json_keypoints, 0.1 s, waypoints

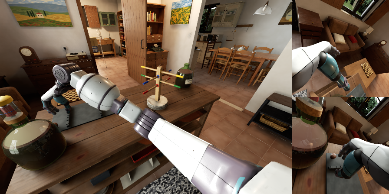R 864 187 136, 5 0 -100, 43 90 2, 52, tips 21 22 153, 33 95 155, 9 94 154. L 649 532 358, 78 -36 -51, -22 -92 31, 119, tips 21 14 152, 30 -130 154, 6 -130 154. Base. Camera 244 -39 525, 75 -37 -55, -44 -90 0
{"right": {"points": [857.4, 187.8, 255.4, 848.3, 155.0, 134.8, 879.6, 219.9, 136.3], "thumb": [21.4, 21.9, 152.9], "index": [33.3, 94.6, 154.6], "middle": [9.3, 94.2, 154.2]}, "left": {"points": [555.5, 575.8, 419.4, 633.6, 468.2, 380.1, 664.8, 596.4, 336.5], "thumb": [21.4, 13.5, 151.9], "index": [29.9, -129.6, 153.6], "middle": [5.8, -130.1, 154.5]}, "base": [0.0, 0.0, 0.000]}

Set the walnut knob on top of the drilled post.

{"right": {"points": [882.5, 251.6, 225.2, 874.9, 218.1, 104.8, 893.0, 287.4, 105.7], "thumb": [21.4, 21.7, 152.9]}, "left": {"points": [555.3, 575.6, 420.3, 633.5, 467.8, 381.3, 664.6, 596.0, 337.3], "index": [29.9, -129.5, 153.6], "middle": [5.8, -130.0, 154.5]}, "base": [-0.4, 0.7, 0.000]}
